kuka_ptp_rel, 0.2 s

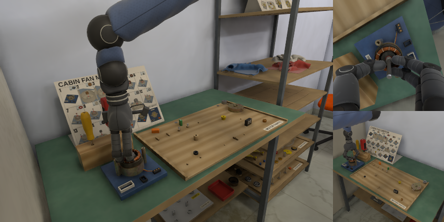R joints 90 9 -115 91 -66 -1 22, 721 87 77, -1 0 -100, -87 50 1, 11, tips 0 -18 159, 15 17 160, -15 15 160. Torso joints 889. Base. Camera 193 267 445, 78 -50 -39, -56 -82 -7

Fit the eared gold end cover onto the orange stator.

PTP_REL {A1 1.10, A2 0.37, A3 0.92, A4 1.12, A5 -1.07, A6 0.65, A7 0.65}
GRIP(11.5)
